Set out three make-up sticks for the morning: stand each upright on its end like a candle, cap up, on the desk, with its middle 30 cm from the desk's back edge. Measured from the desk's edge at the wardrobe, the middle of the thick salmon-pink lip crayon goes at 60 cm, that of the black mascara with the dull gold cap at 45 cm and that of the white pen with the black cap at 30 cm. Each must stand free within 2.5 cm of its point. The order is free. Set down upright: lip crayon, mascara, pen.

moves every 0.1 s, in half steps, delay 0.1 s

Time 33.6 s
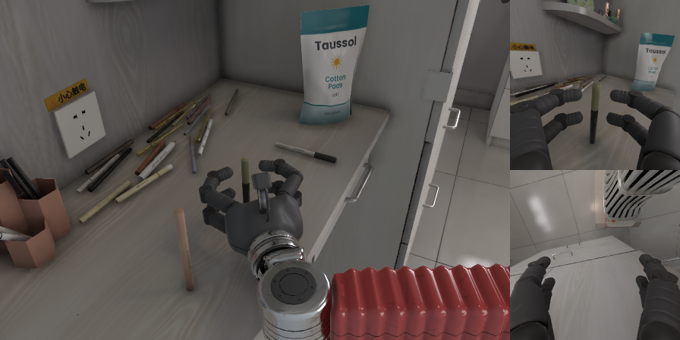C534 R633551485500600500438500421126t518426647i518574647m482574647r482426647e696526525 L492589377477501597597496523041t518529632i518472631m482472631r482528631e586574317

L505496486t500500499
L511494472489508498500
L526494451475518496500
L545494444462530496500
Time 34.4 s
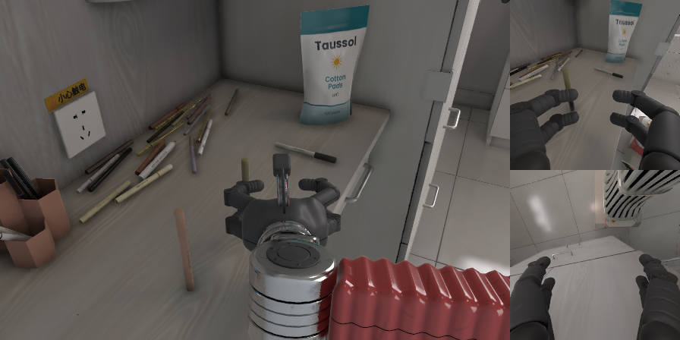C534 R633551485500600500438500421126t518426647i518574647m482574647r482426647e696526525 L510590366513540591599497488044t518530631i518470631m482470631r482530631e581559296

L568506544455568516500
L548506554458568521500
L534504559463570528500
L522504563468570531500
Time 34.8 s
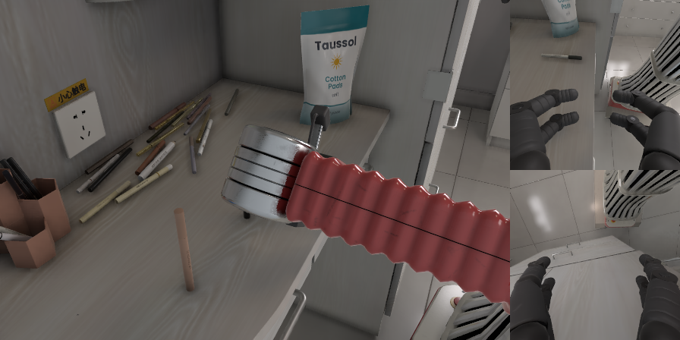C534 R633551485500600500438500421126t518426647i518574647m482574647r482426647e696526525 L523593374543568559582498443044t518530631i518470631m482470631r482530631e566552298

L515504566472570533500
L510504573476572535500
L505506574482572536500
L504508575489572538500
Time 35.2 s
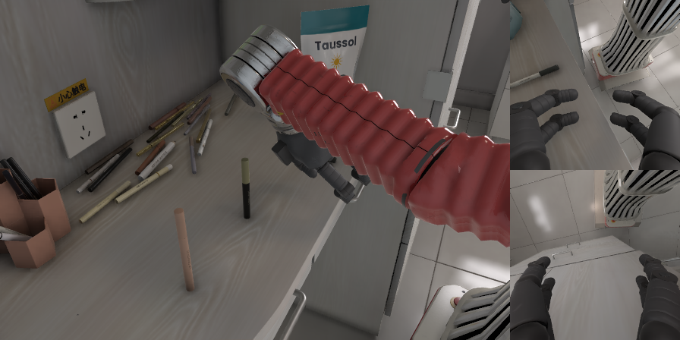C534 R633551485500600500438500421126t518426647i518574647m482574647r482426647e696526525 L526595387545587521544499410044t518530631i518470631m482470631r482530631e551550315

L501508574494574539500
L499508576499574538500e470494573
L498508574503572538500e469482558
L497508572506570535500
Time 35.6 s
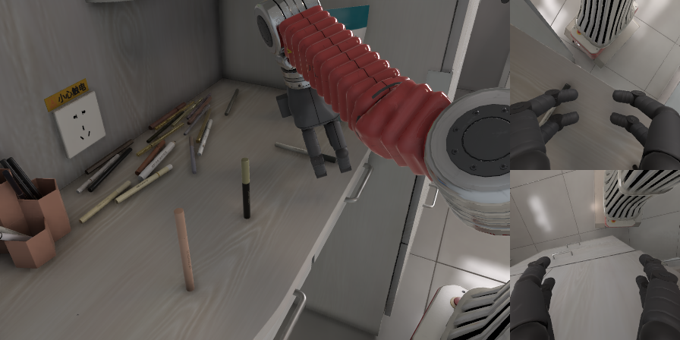C534 R633551485500600500438500421126t518426647i518574647m482574647r482426647e696526525 L525597402524597498492500400044t518530631i518470631m482470631r482530631e544549330

L498506564510564530500
L500508550511550524500
L500512533509534516500
L500514517506518508500
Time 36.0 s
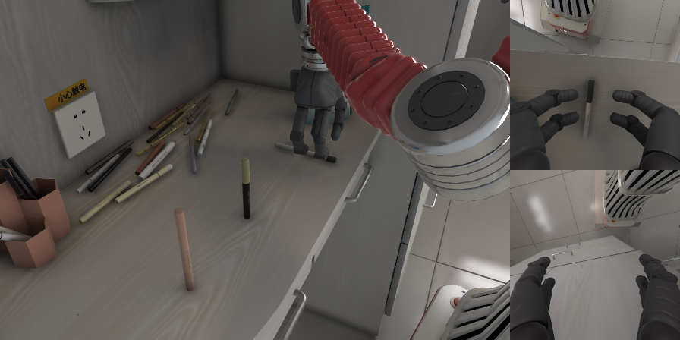C534 R633551485500600500438500421126t518426647i518574647m482574647r482426647e696526525 L523600414502600498452499412044t518530631i518470631m482470631r482530631e542548336

hold
hold
hold
hold
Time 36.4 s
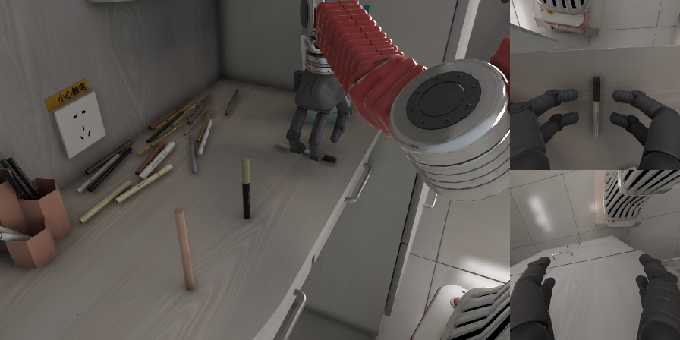C534 R633551485500600500438500421126t518426647i518574647m482574647r482426647e696526525 L523601416500600500448500415044t518530631i518470631m482470631r482530631e542548336

L500498500
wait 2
L499508498t500498500i500502500m500502500r500499500
L499518498500498500500t500494500i500505500m500505500r500495500
L498524497i500506500m500506500
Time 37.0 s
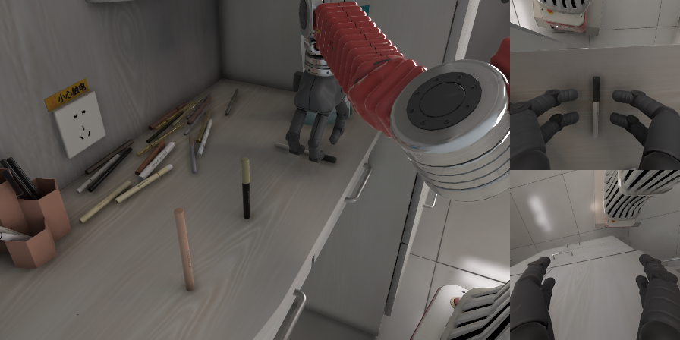C534 R633551485500600500438500421126t518426647i518574647m482574647r482426647e696526525 L523603416500600500449500414041t518528631i518471631m482471631r482529631e543549336

L498520497500498500500i500506500m500506500r500495500
L499516498t500498500i500506500m500506500r500495500
L502510499t500498500i500506500m500506500r500495500
L502504499i500506500m500506500r500495500
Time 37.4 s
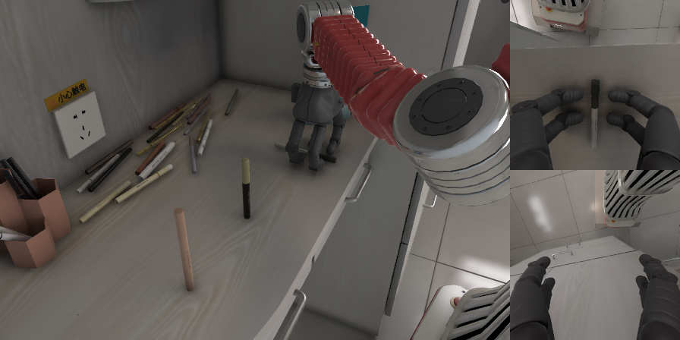C534 R633551485500600500438500421126t518426647i518574647m482574647r482426647e696526525 L522607416500600500449500414029t518524631i518479631m482478631r482523631e544550337

L500502497t500497500i500505500m500505500r500495500
Lt500497500i500505500m500505500r500495500
Lt500496500i500505500m500505500r500495500
Lt500496500i500505500m500505500r500495500
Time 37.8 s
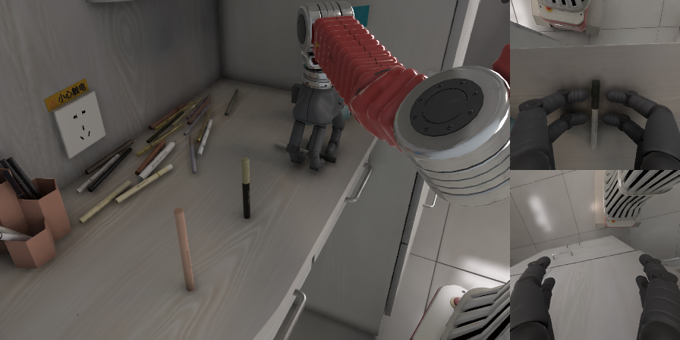C534 R633551485500600500438500421126t518426647i518574647m482574647r482426647e696526525 L522607416500600500449500414020t518520630i518484630m482484630r482517630e544550336

Lt500496500i500505500m500505500r500495500
Lt500496500i500505500m500505500r500495500
Lt500496500i500505500m500505500r500496500
Lt500496500i500505500m500505500r500496500
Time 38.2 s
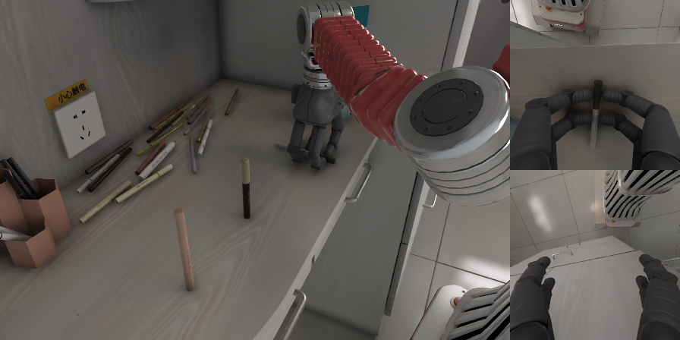C534 R633551485500600500438500421126t518426647i518574647m482574647r482426647e696526525 L522607416500600500449500414010t518516630i518490630m482490630r482512630e544550336

Lt500501500i500501500m500501500r500499500
Lt500499499i500503498m500503498r500496498
Lt500497498i500506496m500506496r500493496
L500490497499496498500t500495497i500507495m500507495r500492495
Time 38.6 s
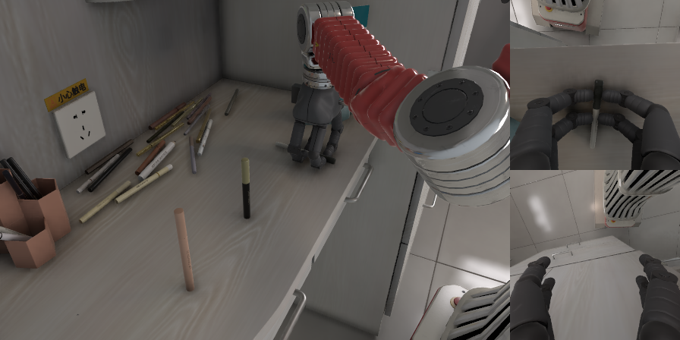C534 R633551485500600500438500421126t518426647i518574647m482574647r482426647e696526525 L522607416500600500449500414008t518515630i518491630m482491630r482511630e544550336

L500478497498490497500i500507496m500507496r500493496
L498462497496474491500i500506497
L495456494491456482500t500496498m500506497
L492456493491440472500e489488518
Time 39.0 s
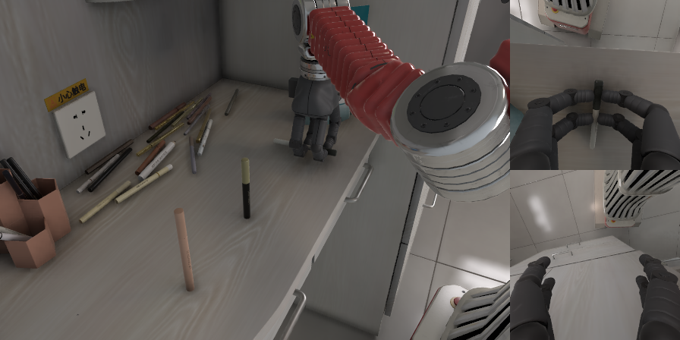C534 R633551485500600500438500421126t518426647i518574647m482574647r482426647e696526525 L522601415508600497466500406007t518515629i518492629m482491629r482511629e542549338

L492460493493434468500e480476507
L491464492497432462500e478470491
L491468492501430462500e488480484
L491470492507430460500
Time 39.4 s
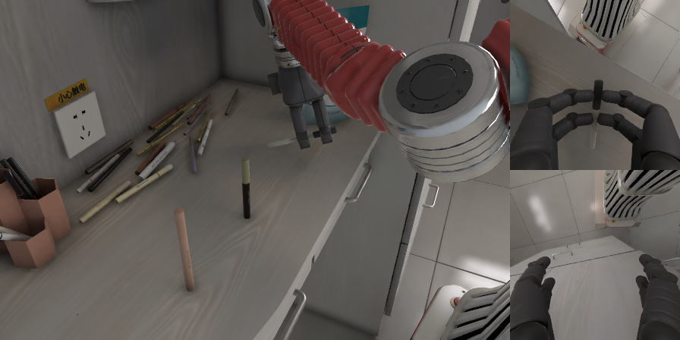C534 R633551485500600500438500421126t518426647i518574647m482574647r482426647e696526525 L521594414533594505514500401007t518515630i518492629m482491629r482511629e539544338

L492472493512432459500
L491476492517432460500
L490476493521432462500
L488478491525432464500
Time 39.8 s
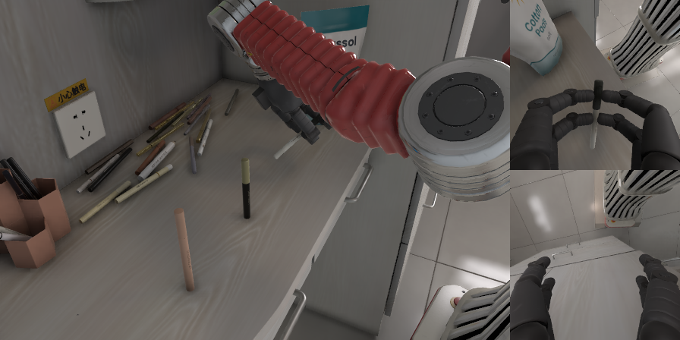C534 R633551485500600500438500421126t518426647i518574647m482574647r482426647e696526525 L519589413548580536560500420007t518515630i518492629m482491629r482511629e543547329

L490478493530434467500
L490480493536434471500
L490482493540436473500
L487484492543436478500
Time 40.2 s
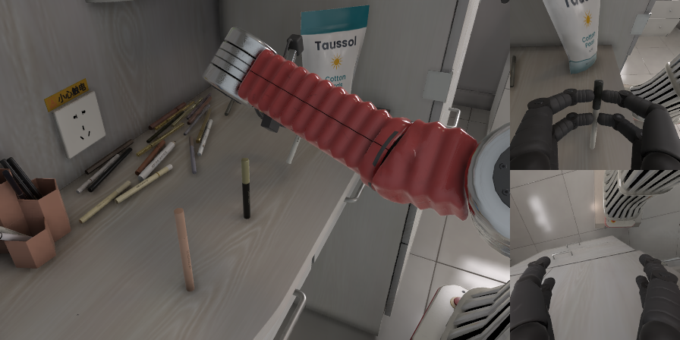C534 R633551485500600500438500421126t518426647i518574647m482574647r482426647e696526525 L517584413537556574590498456007t518515630i518492629m482491629r482511629e555554314

L488486494547436482500
L487488492550436487500
L486492491551440492500
L483500490548446497500
